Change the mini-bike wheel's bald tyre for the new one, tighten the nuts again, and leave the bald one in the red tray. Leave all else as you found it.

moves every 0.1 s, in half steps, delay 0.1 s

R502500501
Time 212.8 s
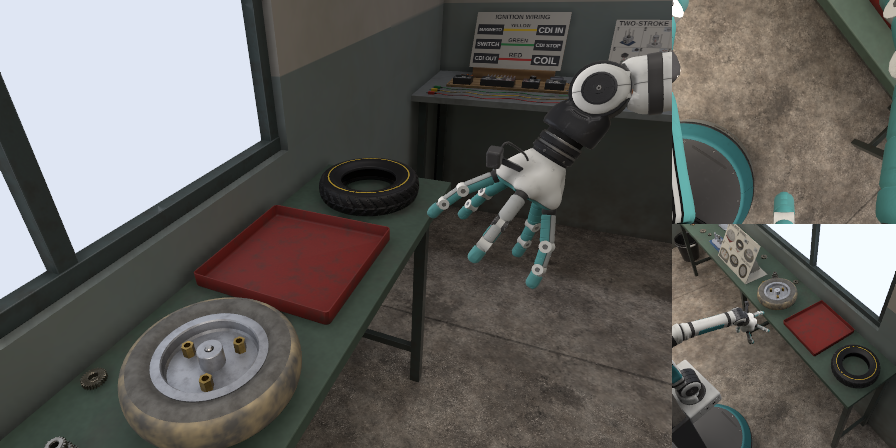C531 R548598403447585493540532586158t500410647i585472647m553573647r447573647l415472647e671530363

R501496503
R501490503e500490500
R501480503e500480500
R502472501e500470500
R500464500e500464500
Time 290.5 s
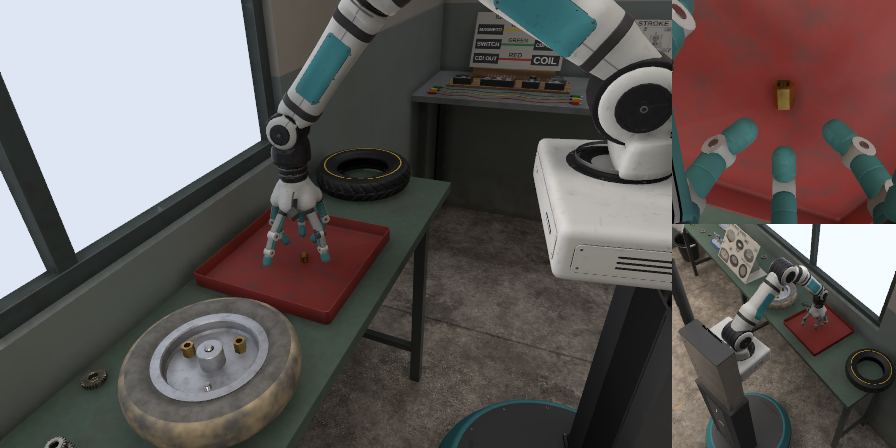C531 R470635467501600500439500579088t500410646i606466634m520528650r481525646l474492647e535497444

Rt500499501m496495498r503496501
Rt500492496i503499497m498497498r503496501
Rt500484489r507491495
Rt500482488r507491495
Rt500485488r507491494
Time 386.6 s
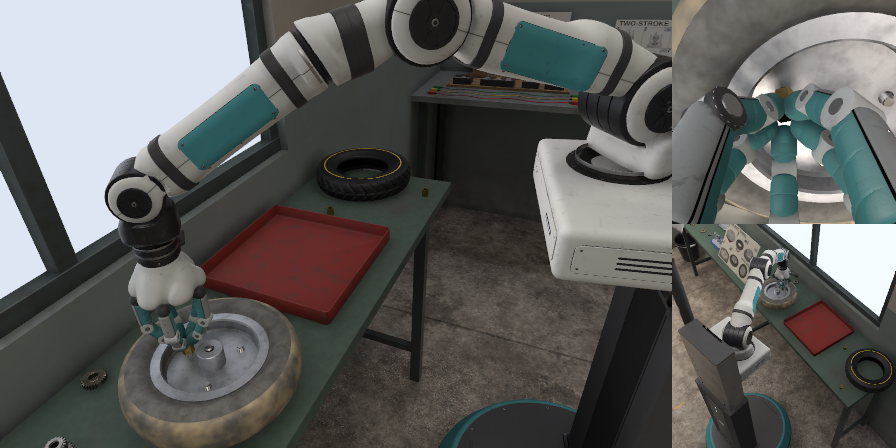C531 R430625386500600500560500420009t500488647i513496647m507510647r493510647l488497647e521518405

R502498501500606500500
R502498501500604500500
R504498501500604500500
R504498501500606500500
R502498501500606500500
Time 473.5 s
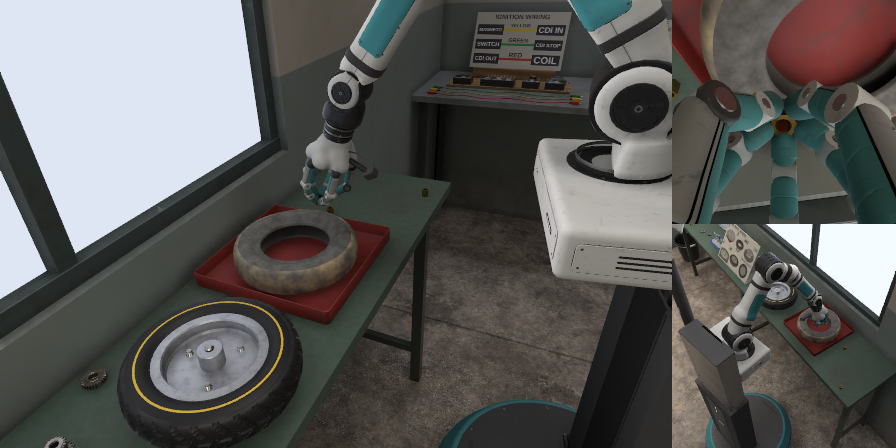C531 R480614476470594514405470497013t500485646i514495646m508512646r492512646l486496646e558477442

R464498398510440495500t500507496i490503495m495492495r504493496l509502496
R466500399510438495500t500508496i489503494m494491494r505491495l510502495
R466500399511438498500t500510495i487503493m493489493r506490494l512502494
R464498398511440500500t500511494i486504492m492488492r508489493l514503492
R464496398511440500500
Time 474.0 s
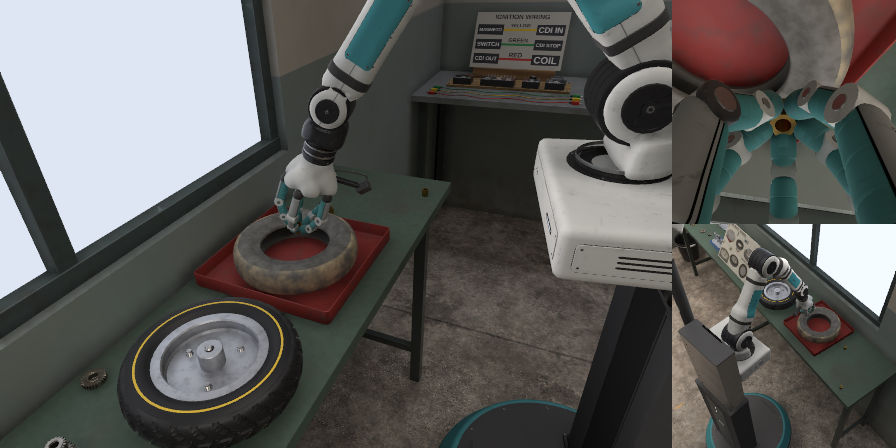C531 R470615448467594507421477443013t500485646i514495646m508512646r491512646l486495646e555477432

R466498399513440499500
R465498401513438501500l513504492
R466498399513438501500t500509495i488503493m494490494r506491494l511503494
R464496400512440496500t500508495i490503494m495491495r505492495l509502495
R464498398513440490500m495492495r505493495
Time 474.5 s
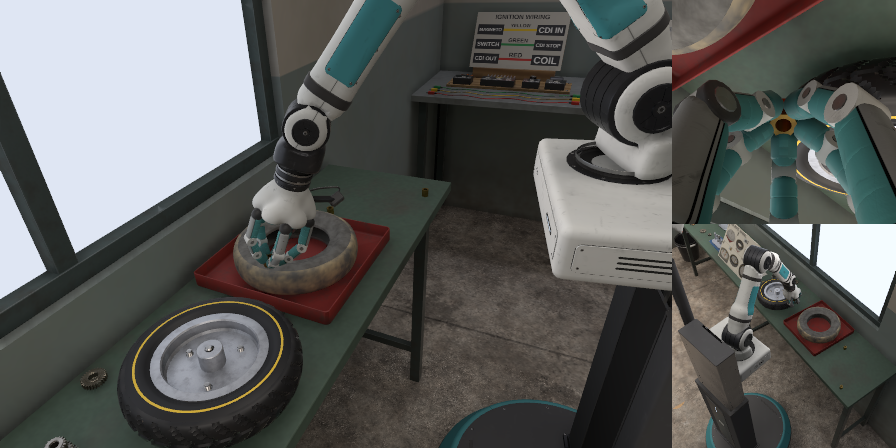C531 R460615420467594500465488407013t500485646i514495646m509512646r491512646l486495646e550479422

R464498400512438485500m494491494r505492495
R464498400512438481500t500508496i490502495m495492495
R464496400511438478500
R462496398511438476500
R462498399511438478500
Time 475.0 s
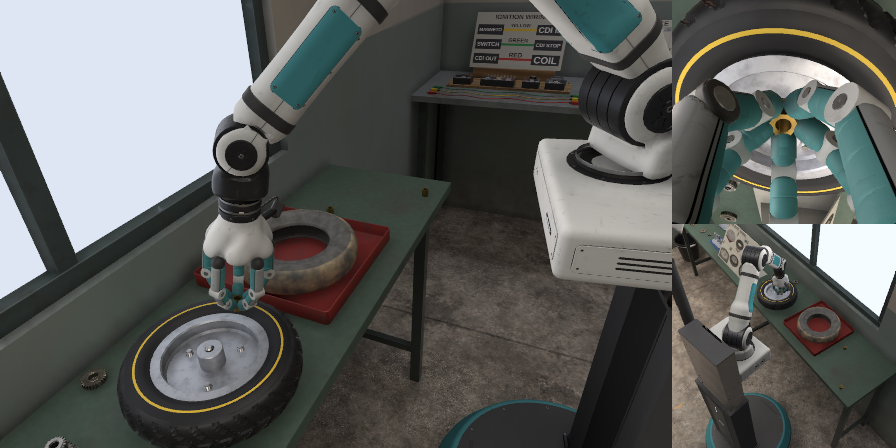C531 R450615393484599497520500402014t500485646i514495646m509512646r491512646l486495646e540488411

R465500403508438479500
R469506413506444485500
R476516429504452491500i489503494m495491494
R486532458500466496500t500510495i488503493m494490493r506491494l511503494
R496540483498480499500t500511494i486504492m493489492r507490493l513503493
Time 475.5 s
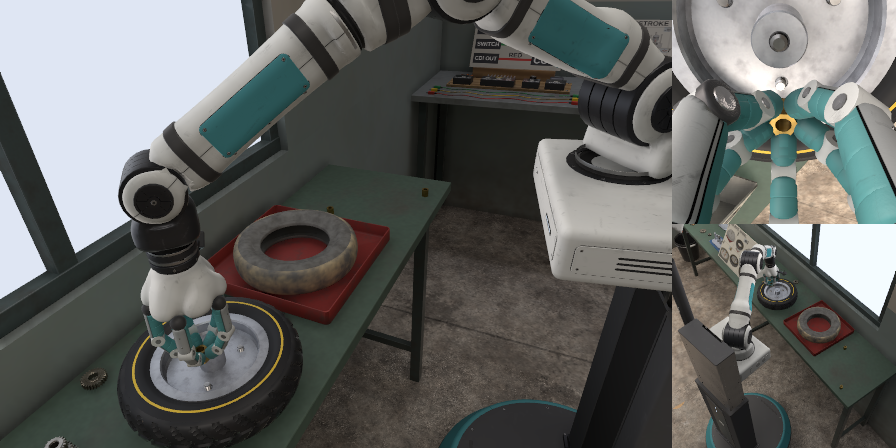C531 R442618370500600500566500425014t500485646i514495646m509512646r491512646l486495646e529506398

R500536500m492488493r507489493
R501524503499498502500t500508496i490503495m495492496r505493496l509502496
R503512503
Rm495492495l509502495
hold
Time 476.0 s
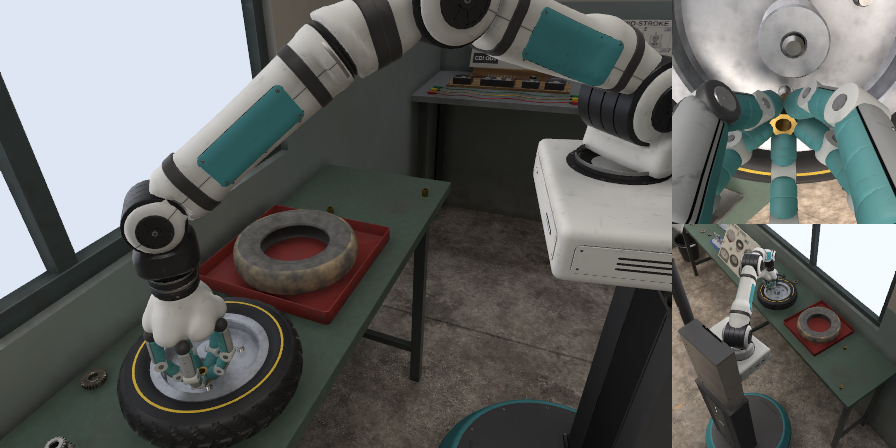C531 R441625369500600500570500429014t500485646i514495646m509512646r491512646l486495646e526512396

hold
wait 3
R503496503
hold
hold
hold
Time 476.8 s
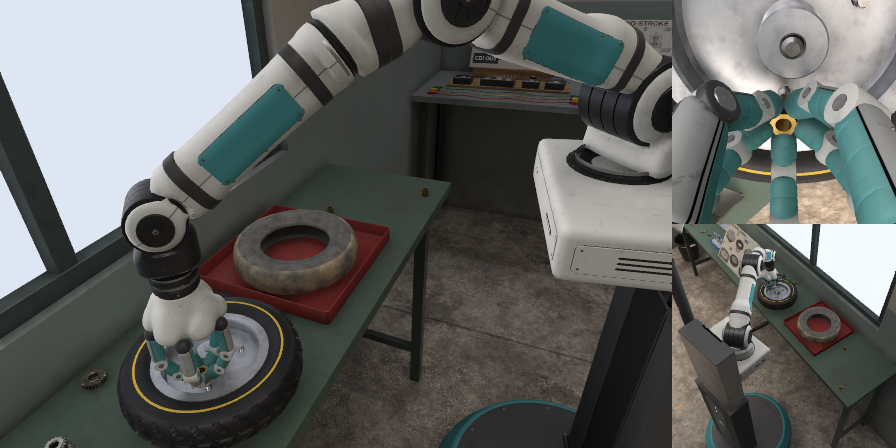C531 R441625369500600500570500429014t500485646i514495647m509512646r491512646l486495646e526511397

R503504503500498500500
R503510503
R503510503
R504506501
R504504501
R504504501
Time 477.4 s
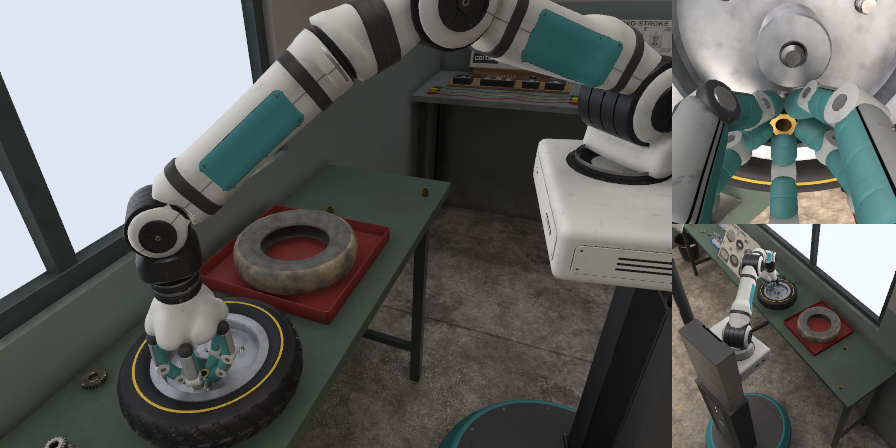C531 R442627370500600500571500429014t500485646i514495647m509512646r491512646l486495646e526512397

R502504501
R502504501500502500500
R504502501500510500500t500510494i488503493m495490493r505492495l510503494
R504502501500518500500t500511494i487503492m494488492r506491494l511503493
R504502501500524500500t500512493i485504491m492488492r506489493l513504493
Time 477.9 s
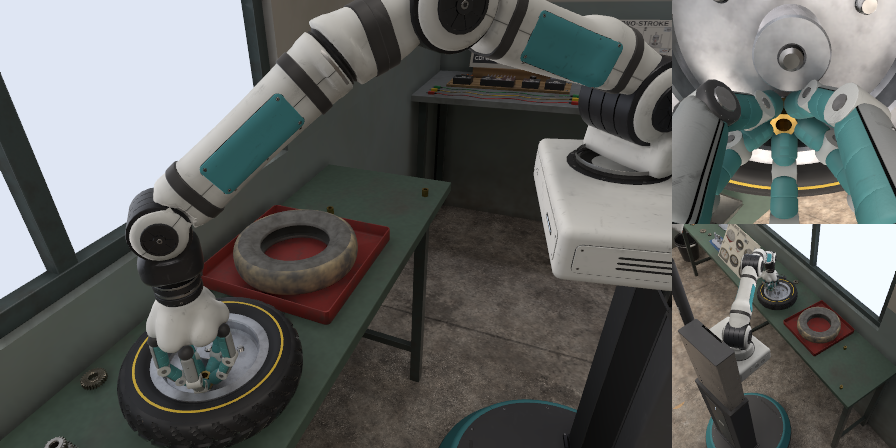C531 R442628370500600500569500427013t500485646i514495647m509512646r492512646l486495646e525513397

R504502501502524501500l513503493
R504498501502514501500l513502493
R504496501i486504492
R504494501t500510495i488504494m493490494r504490495l511501495
R504492501t500508496i490503495m494492495r502492496l509500496
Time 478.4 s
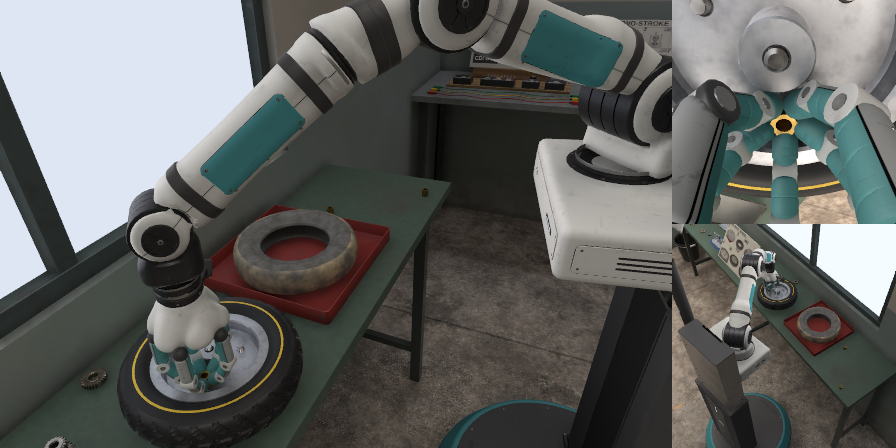C531 R442628370500600500557500418013t500485646i514495646m509511646r492512646l486496646e525513396

Rt500509495i490503494r503492495l510501495
Rt500511494i488504493m493490494r505491495l512502494
Rt500512493i487504491m493489492r506490493l513502492
R502492501i486505492m492488492r507489493l514502492
Rt500509495i489503494m494491494r505491495l511502494
Rt500503498i496501498m498497498r502497498l503501498
R502490501t500499500i500499500m500501500r499500500l499500500
Ri501500500m500501500r499501500
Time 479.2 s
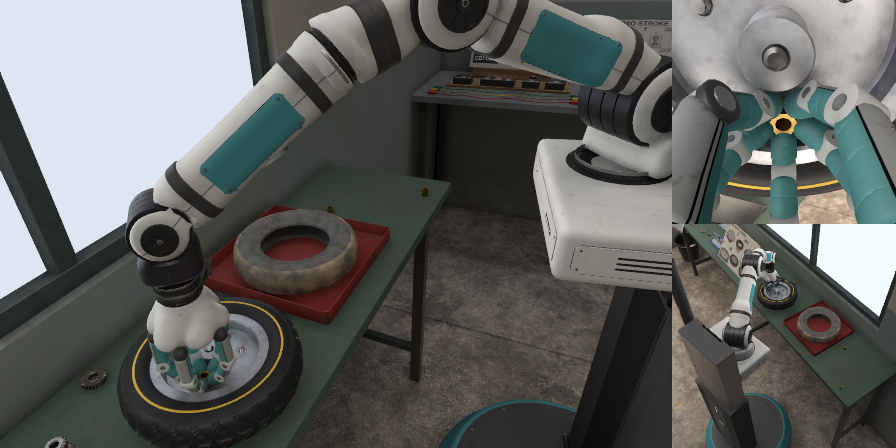C531 R442628370500600500557500418014t500485646i514495647m509512646r491512646l486495646e526513396

R502490501t500499500m501501500l499500500
R504490501i500500499r499501500l499499500
R504490501
R504488501i501500500m501501500
R503488503i502500500r500501500
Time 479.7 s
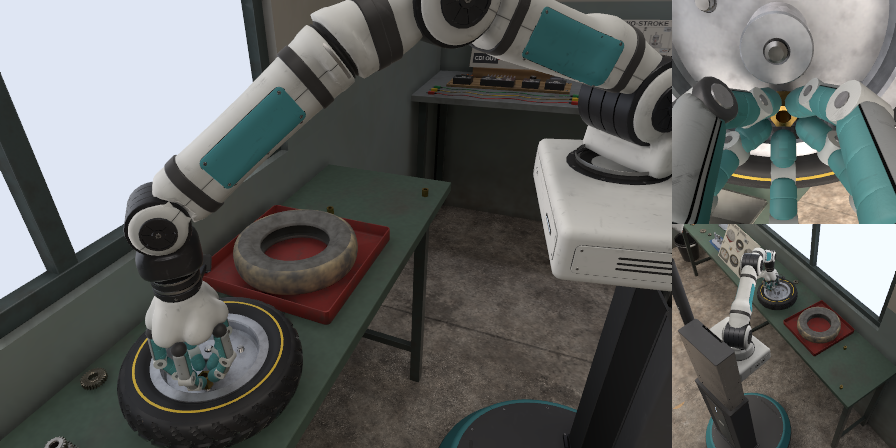C531 R442626369500600500557500418017t500483647i515494646m510513647r490513646l484495646e526512396

Rt500499500r500501500l499500500
hold
R502498501m500501500
hold
R502498501500494500500t500502500i499500500m499499500r501499500l501501500
